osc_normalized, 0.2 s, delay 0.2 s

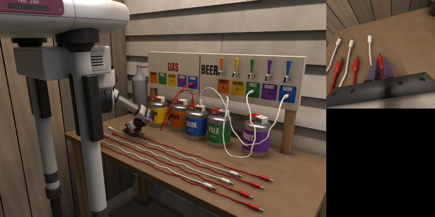R 673 391 15, -2 84 -55, 100 3 0, 14. Base. Camera -215 -724 539, 71 65 -27, 67 -74 -1

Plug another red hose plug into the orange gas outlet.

[0.086, 0.019, 0.300, -0.106, 0.089, -0.255, 1.00, 0.000, 0.000, 0.000]
